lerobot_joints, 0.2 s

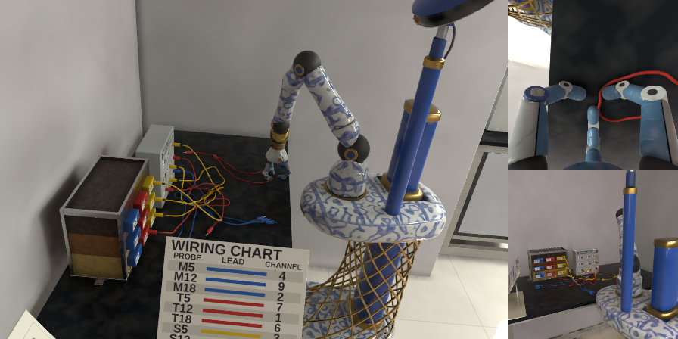R joints 30 33 -24 131 38 21 -61, 270 -264 -1, 0 0 -100, 91 -42 0, 28, tips 0 -20 132, 20 11 132, -20 12 132. Torso joints 568. Base. Camera 677 1334 990, -17 -85 -50, -99 15 7
{"j1.pos": 30.2, "j2.pos": 33.4, "j3.pos": -23.7, "j4.pos": 131.5, "j5.pos": 37.6, "j6.pos": 21.3, "j7.pos": -61.3, "grip.pos": 20, "thumb_x.pos": 0.0, "thumb_y.pos": -20.5, "thumb_z.pos": 132.1, "index_x.pos": 19.6, "index_y.pos": 11.5, "index_z.pos": 131.9, "middle_x.pos": -19.7, "middle_y.pos": 11.7, "middle_z.pos": 132.1, "t1.pos": 568.0, "forward.pos": 0.0, "left.pos": 0.0, "turn_left.pos": 0.0}

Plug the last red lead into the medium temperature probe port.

{"j1.pos": 30.4, "j2.pos": 33.5, "j3.pos": -23.5, "j4.pos": 131.5, "j5.pos": 37.7, "j6.pos": 21.1, "j7.pos": -61.4, "grip.pos": 7, "thumb_x.pos": 0.0, "thumb_y.pos": -12.5, "thumb_z.pos": 129.1, "index_x.pos": 10.6, "index_y.pos": 6.5, "index_z.pos": 126.9, "middle_x.pos": -9.7, "middle_y.pos": 5.7, "middle_z.pos": 127.0, "t1.pos": 568.0, "forward.pos": 0.0, "left.pos": 0.0, "turn_left.pos": 0.0}
